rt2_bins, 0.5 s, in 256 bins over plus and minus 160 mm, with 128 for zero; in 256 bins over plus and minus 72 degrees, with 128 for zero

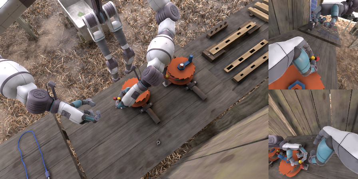R 655 -393 212, 1 75 -66, 100 -1 0, 16, tips 24 32 133, 26 84 135, 9 54 93. L 621 -274 91, -56 -42 -72, -60 80 0, 7, tips 25 -37 133, 27 -74 136, 8 -55 84. Base. Camera 1024 -332 910, -43 18 -88, 57 81 -11

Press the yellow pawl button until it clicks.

0 128 128 128 128 128 128 219 128 128 128 128 128 128 128 128 128 127 128 143 128 128 128 231 127 129 128 127 123 127 128 128 133 128 128 128
